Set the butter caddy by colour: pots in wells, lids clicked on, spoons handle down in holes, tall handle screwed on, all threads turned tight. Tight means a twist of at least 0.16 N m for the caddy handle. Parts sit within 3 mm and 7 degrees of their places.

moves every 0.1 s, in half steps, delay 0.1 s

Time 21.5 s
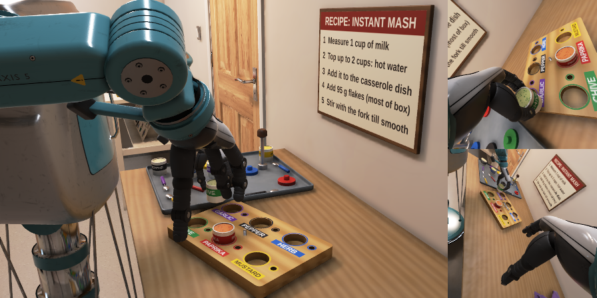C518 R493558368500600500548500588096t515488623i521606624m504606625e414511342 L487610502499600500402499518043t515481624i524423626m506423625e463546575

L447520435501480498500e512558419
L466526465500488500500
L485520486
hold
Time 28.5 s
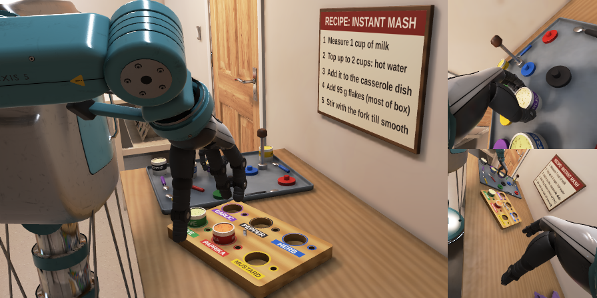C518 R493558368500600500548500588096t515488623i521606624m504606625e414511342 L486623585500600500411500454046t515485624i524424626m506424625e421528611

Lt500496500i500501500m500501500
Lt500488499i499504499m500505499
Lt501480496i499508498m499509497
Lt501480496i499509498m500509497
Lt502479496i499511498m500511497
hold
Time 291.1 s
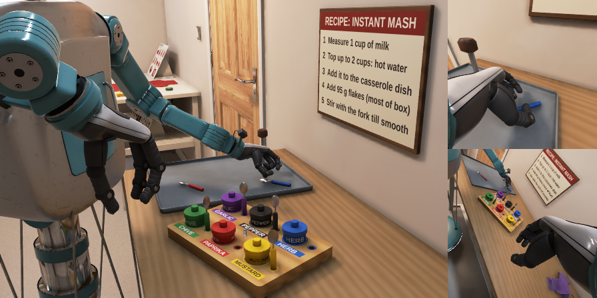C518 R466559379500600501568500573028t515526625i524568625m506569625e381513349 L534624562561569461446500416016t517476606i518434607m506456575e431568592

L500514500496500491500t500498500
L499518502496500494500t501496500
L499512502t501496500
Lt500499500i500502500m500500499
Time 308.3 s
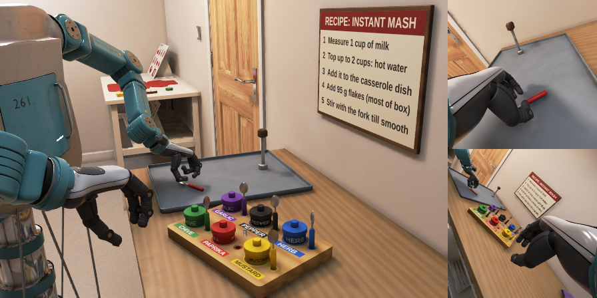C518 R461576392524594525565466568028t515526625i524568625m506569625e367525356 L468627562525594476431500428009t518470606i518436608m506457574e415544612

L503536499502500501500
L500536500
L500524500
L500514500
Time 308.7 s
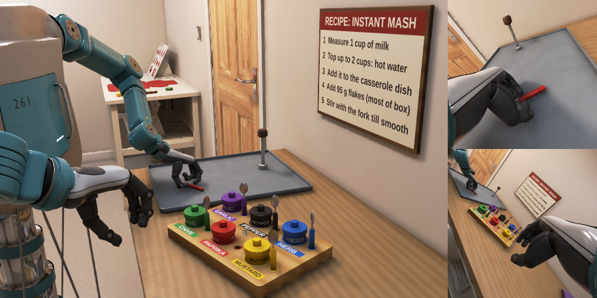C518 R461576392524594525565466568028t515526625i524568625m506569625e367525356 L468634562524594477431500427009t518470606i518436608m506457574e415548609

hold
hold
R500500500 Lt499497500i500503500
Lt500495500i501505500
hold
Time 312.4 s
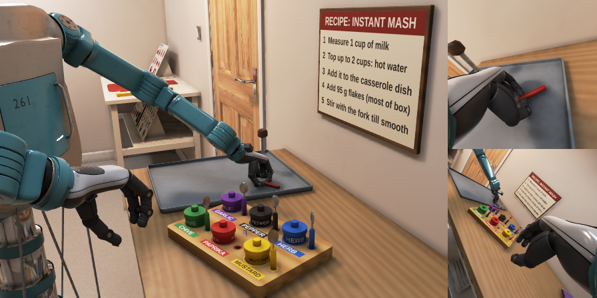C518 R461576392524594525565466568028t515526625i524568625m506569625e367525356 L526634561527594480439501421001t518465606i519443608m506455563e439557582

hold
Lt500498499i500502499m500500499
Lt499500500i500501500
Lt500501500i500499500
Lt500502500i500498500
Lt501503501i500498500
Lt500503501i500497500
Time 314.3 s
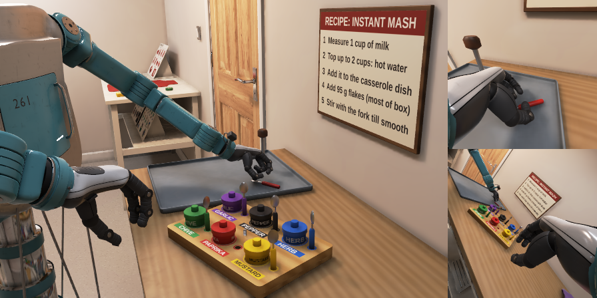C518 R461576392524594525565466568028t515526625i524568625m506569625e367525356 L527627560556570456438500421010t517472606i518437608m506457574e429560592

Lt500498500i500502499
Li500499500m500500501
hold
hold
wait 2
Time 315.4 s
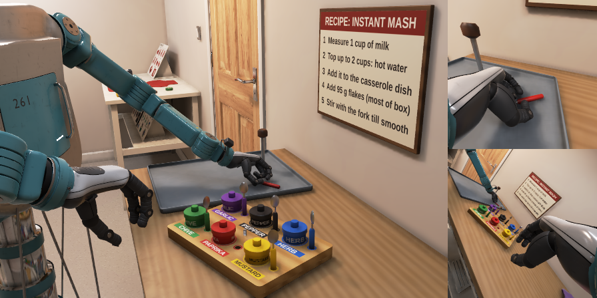C518 R461576392524594525565466568028t515526625i524568625m506569625e367525356 L526632560555570454436500423009t517470606i518436608m506457575e427563589

L498512499e496512491
hold
hold
L500502500t500498500i500502500
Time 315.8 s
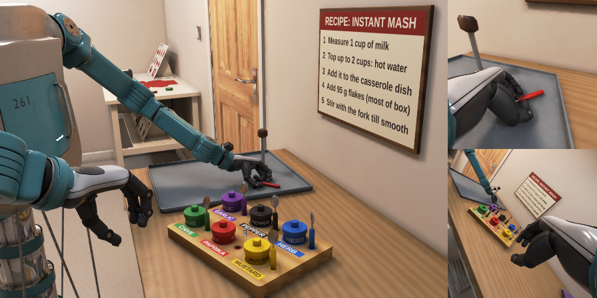C518 R461576392524594525565466568028t515526625i524568625m506569625e367525356 L526633560555570454436500423009t518470606i518436607m506457574e427565588

Lt500495500i500505500
hold
Li501505500
Lt499501500i500502500
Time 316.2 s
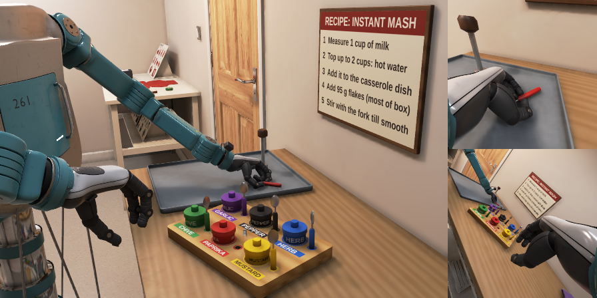C518 R461576392524594525565466568028t515526625i524568625m506569625e367525356 L526633560555570454436500423003t518466606i518441608m506457574e427565588

Lt500500499i500502499m500500499
Lt500496497i501505497m500500497
Lt501493496i502507496
Li501506497m500500497
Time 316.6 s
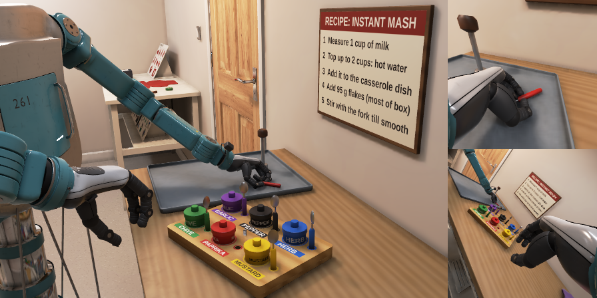C518 R461576392524594525565466568028t515526625i524568625m506569625e367525356 L526634560555570454436500423002t518466605i519442607m506456572e427565588

Lt501493498i501506498m500500497
Lt500495499m500500497
Lt500494498i501506497m500500497
Lt500493497i501507496m500500497
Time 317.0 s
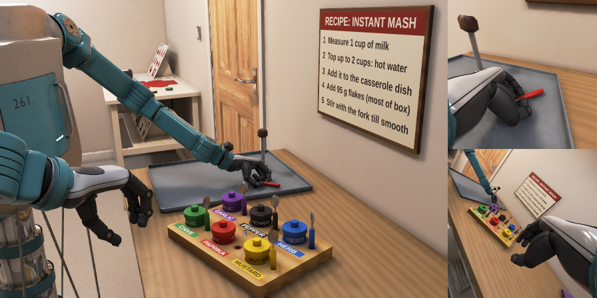C518 R461576392524594525565466568028t515526625i524568625m506569625e367525356 L526633560555570454436500423001t518465605i519443608m506456569e427565588

Lm500500497
Lt501492497i501508496m500500497
L502496501500502500500m500500497
L505468498504510504500
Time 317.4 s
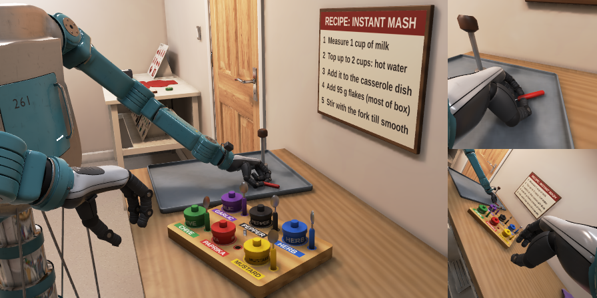C518 R461576391524594525565466568028t515526625i524568625m506569625e367525356 L526633560555570454435500424000t518465605i518443608m506456565e427564588

L508438493510522512500t501494498i501507496m500499498
L513422479518536518500t501495498i501506496
L516420463525548522500t501494498i501507496
L520426447528552521500t502493497
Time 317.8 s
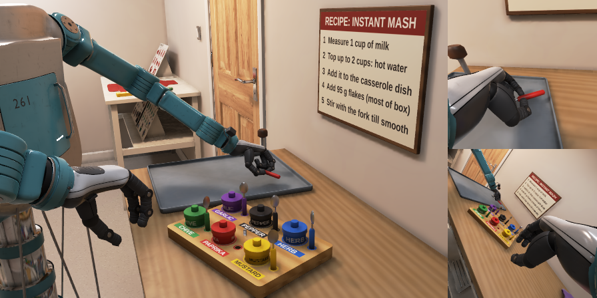C518 R461576392524594525565466568028t515526625i524568625m506569625e367525356 L528619555535581452419501441001t517465605i518443608m506455563e434550595

L522434435530554520500i502508495
L523444424532554516500t502492497i502509495e563436469
L521450419532554512500e560446456
L516458414534552508500
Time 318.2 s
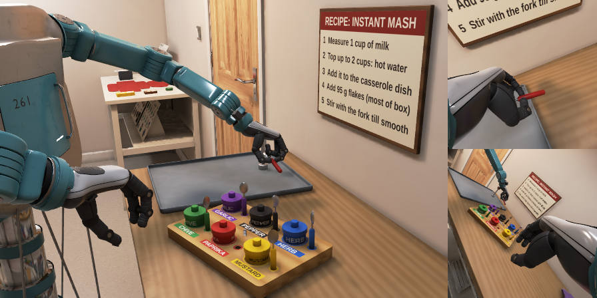C518 R461576392524594525565466568028t515526625i524568625m506569625e367525356 L531608540509593464403500476001t518465606i519443608m506455563e446537590

L513464412535552506500t501493498i501508496
L507472407537552503500t501496499i501505497
L503476405537554498500t501497499i500504497
L497480404534554495500
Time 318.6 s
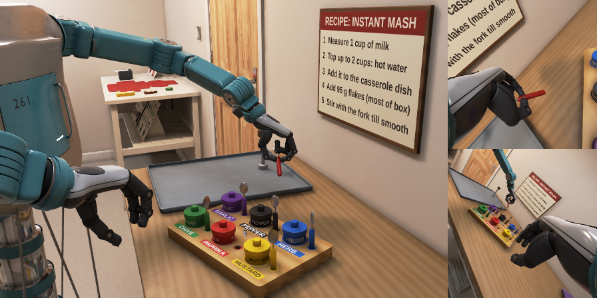C518 R461576392524594525565466568028t515526625i524568625m506569625e367525356 L532602521498599489401500515001t518465606i519443608m506455563e455532576

L491482406533552492500e529480434
L484488407532552489500m500501501e522480439
L482490408532552485500e519486440
L474494409530552481500e514492446
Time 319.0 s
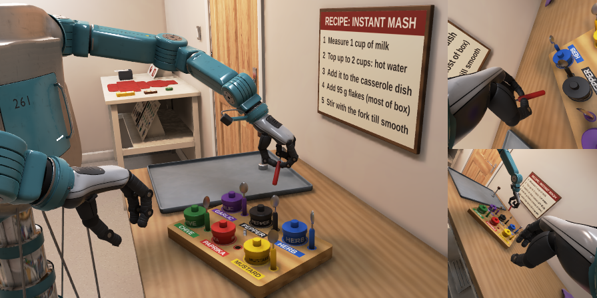C518 R461576392524594525565466568028t515526625i524568625m506569625e367525356 L529599503507599512414500551001t518465606i518443608m506455563e460529562

L469496410526552480500e512494450
L461502413525552477500
L457506416523552476500
L454508418520552474500
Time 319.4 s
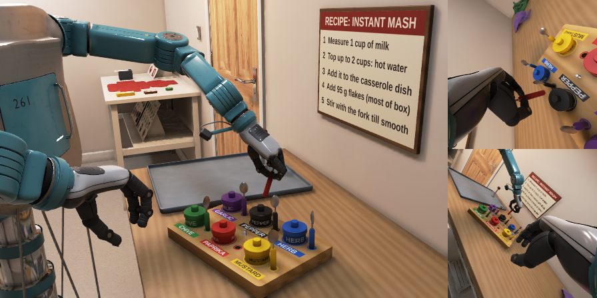C518 R461576392524594525565466568028t515526625i524568625m506569625e367525356 L522599485530592523440500580001t518465606i518443608m506456564e462528553

L450512421517552471500
L446518426514552469500
L444522429512552468500e496522478
L445532436508552466500e492534480
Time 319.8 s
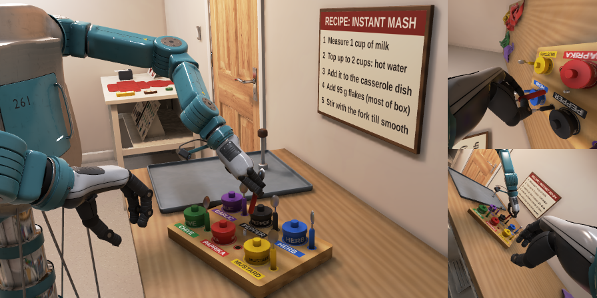C518 R461576392524594525565466568028t515526625i524568625m506569625e367525356 L512601468558580516474500597001t518465606i519443608m506456564e461532548

L447540442505550469500
L463548463502538474500
L479548483500526482500i501504498
L492532494500514491500t500496498
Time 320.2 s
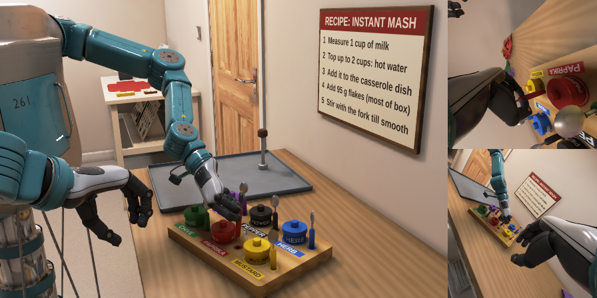C518 R461576392524594525565466568028t515526625i524568625m506569625e367525356 L504610459575567498503500600001t519465606i519443608m506456564e458542546

Lt500496499
hold
hold
hold
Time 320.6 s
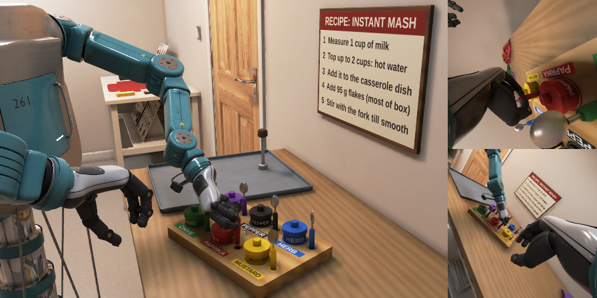C518 R461576392524594525565466568028t515526625i524568625m506569625e367525356 L504612459575566497505500600001t518465607i519443608m506456564e457543546

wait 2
L497502501502500492500
L496506500503500486500
L496508500501500489500
L498508499
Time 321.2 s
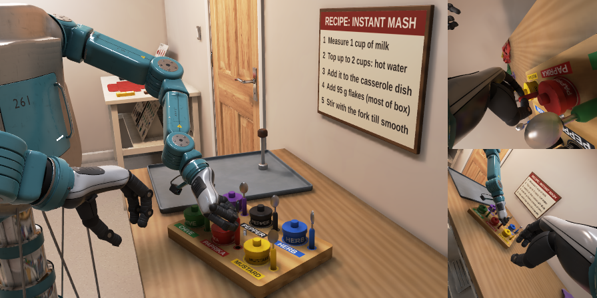C518 R461576392524594525565466568028t515526625i524568625m506569625e367525356 L503612459579561497505498600001t518465607i519443608m506456564e456546546

L500510500
L500512500
L500514500
L500516500
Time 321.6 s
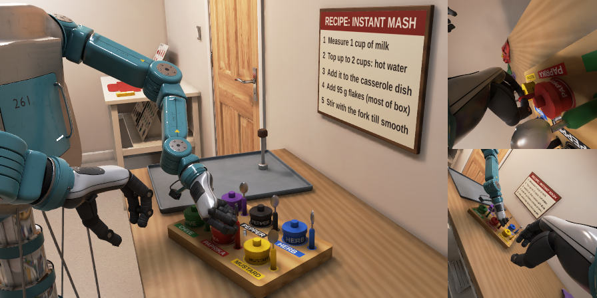C518 R461576392524594525565466568028t515526625i524568625m506569625e367525356 L503614459580561497505499600001t518465607i519443608m506456564e455548546

L500516500
L500516500
hold
hold
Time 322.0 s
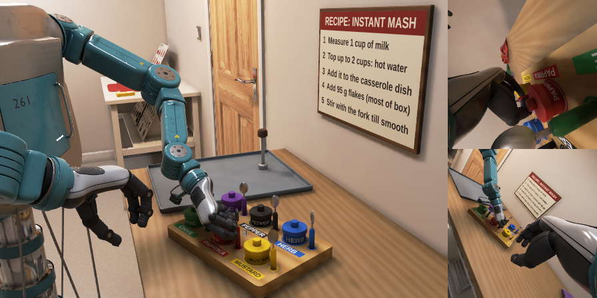C518 R461576392524594525565466568028t515526625i524568625m506569625e367525356 L504618459580561497505499600001t518465607i519443608m506456564e453550545

hold
L500500500t500497499i500503499
Lt500499500i500501500
Lt500501500i500499500
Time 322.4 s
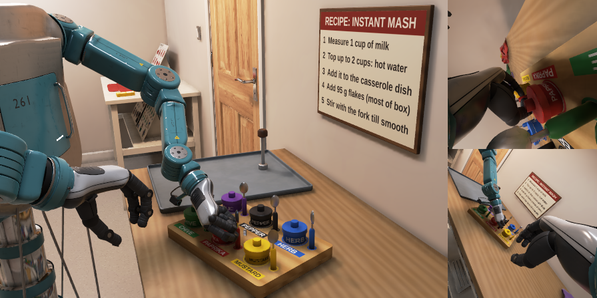C518 R461576392524594525565466568028t515526625i524568625m506569625e367525356 L504618459580560497505499600001t518465607i518443608m506456564e453550545

Lt500502500
Lt500503500i500498499
Lt500503500i500497500
Lt500503500i500495500m500501504
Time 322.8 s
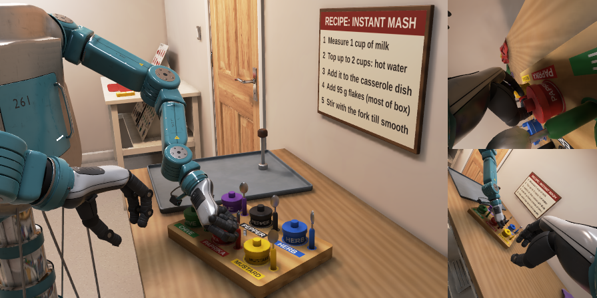C518 R461576392524594525565466568028t515526625i524568625m506569625e367525356 L504618459580560497505499600004t518467607i519441608m506456564e453550545

Li499496500m500501507
Lt499501500m500501507
Lm500500506
L497496501
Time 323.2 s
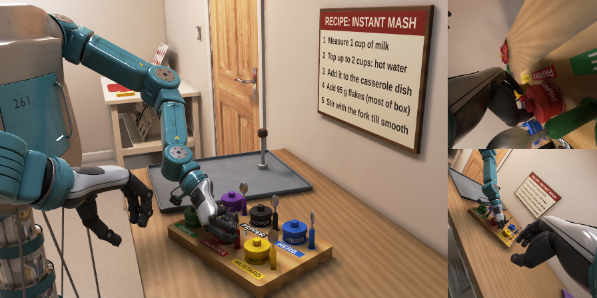C518 R461576392524594525565466568028t515526625i524568625m506569625e367525356 L504618459580560497505499600008t518469607i518437608m506457571e453550545

L482472500
L467444503e520462523
L477412515m500500501e528436537
L495392529e530420547
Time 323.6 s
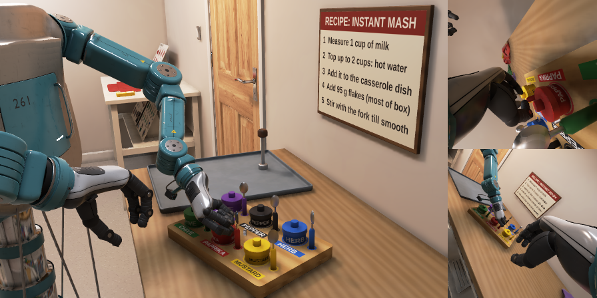C518 R461576392524594525565466568028t515526625i524568625m506569625e367525356 L499610459580560497505499600008t518469607i518437608m506457573e457543550

L509388549
L515400573
L518418592
L520436607
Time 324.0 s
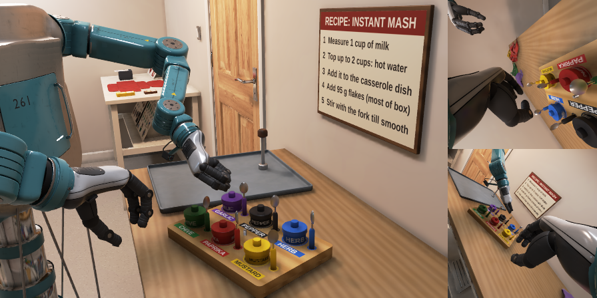C518 R461576392524594525564465568028t515526625i524568625m506569625e367525356 L501586474580560497505499600008t517470607i518437608m506457574e460527566

L523458615e470448604
L524476613
L519496590
L512510564
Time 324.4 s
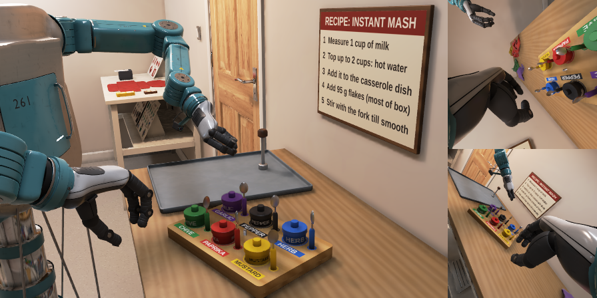C518 R461576392524594525564465568028t515526625i524568625m506569625e367525356 L506580494580560497505499600008t517470607i518437608m506457574e453520586

L506512532
hold
L500500500
hold
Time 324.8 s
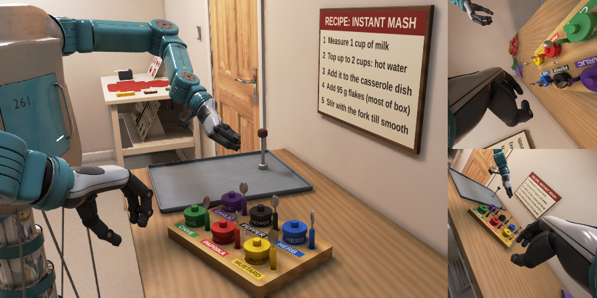C518 R461576391524594525565466568028t515526625i524568625m506569625e367525356 L507581500580560497505499600008t517470607i518437608m506457574e451520588

hold
Lt501503504i500496505m499500504
Lt501514514i499484515m499495523
Lt500527517i500469517m498471544
Lt500535511i506465509m499448543
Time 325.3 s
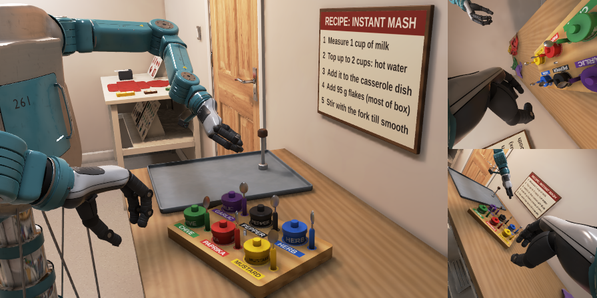C518 R461576392524594525565466568028t515526625i524568625m506569625e367525356 L507581500580560497505499600049t518490623i517410626m504442611e451520588

Lt499528502i505479501m500449524
Lt497515498i505490498m503465506
Lm502483500
hold
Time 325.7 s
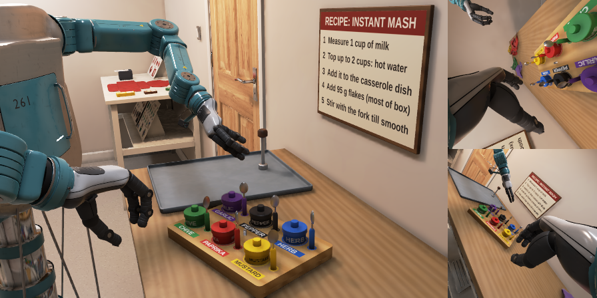C518 R461576392524594525565466568028t515526625i524568625m506569625e367525356 L507581500580560497505499600096t516511623i523395624m506396625e451520588

hold
Lt500501500i501500500
hold
hold
hold
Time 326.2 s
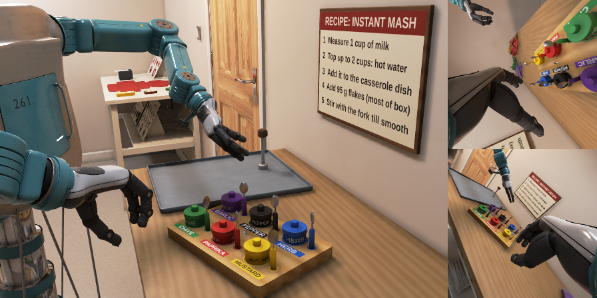C518 R461576392524594525565466568028t515526625i524568625m506569625e367525356 L507581500580560497505499600096t515513623i524394624m506394625e451520588

hold
L510498507500496500500
L535494524499484502500
L569488550496466503500e496508503
L596482580493450505500e496512504
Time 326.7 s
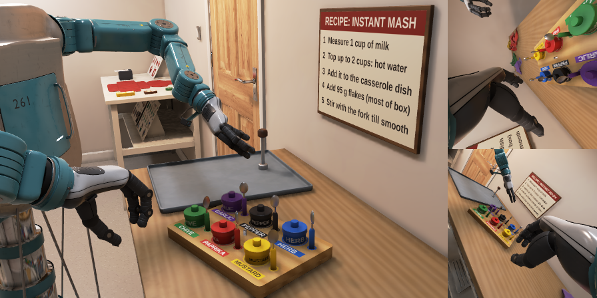C518 R461576391524594525565466568028t515526625i524568625m506569625e367525356 L514580506579561506492500600096t515513623i524394624m506394625e451520589

L610478614488434510500e495512506
L614478647486422515500e490516511
L600482678481412520500e489518512
L574492699476406526500e486520515
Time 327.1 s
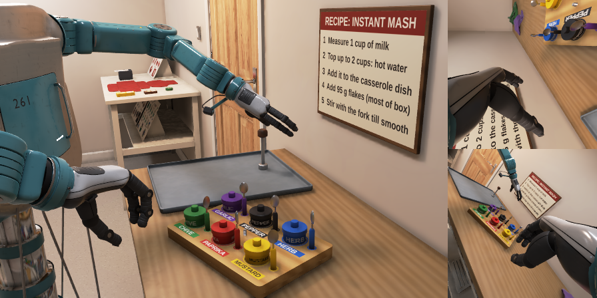C518 R461576391524594525565466568028t515526625i524568625m506569625e367525356 L537576537558572538441505581096t515513623i524394624m506394625e449523591

L545500704469406531500e486516515
L511510696461410537500e486514515
L481518674456416538500e486514515
R500500500 L460524646455424536500e486512515
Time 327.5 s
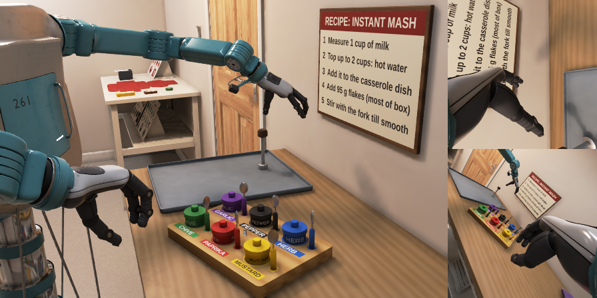C518 R461576392524594525565466568028t515526625i524568625m506569625e367525356 L539579577508592538404498527096t515513623i524394624m506394625e446527594

L452522613457436532500e487510513
L454518582460450527500e488508510
L460514556465464520500e491506509
L471508535476476512500
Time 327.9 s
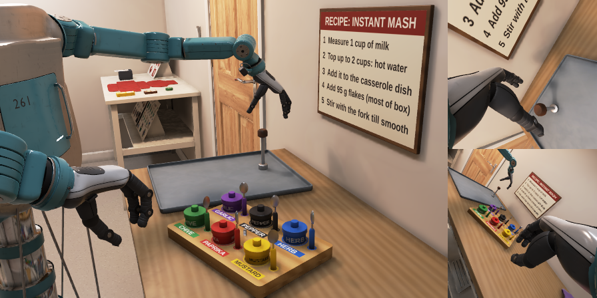C518 R461576392524594525565466568028t515526625i524568625m506569625e367525356 L529583595479598507402480492096t515513623i524394624m506394625e444528597

L485504517487488507500
hold
hold
Lt500498501i500502501m500502500
